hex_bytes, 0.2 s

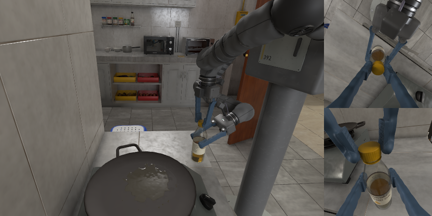R 173 458 689, -85 42 -31, -34 0 94, 52. L 181 365 692, 0 100 0, 50 -1 -87, 30. Camera 569, 1 41 91, 100 -3 0

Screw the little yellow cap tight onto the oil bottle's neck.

8008008008008008009F07FF8087FD7FB7FFA86FFF
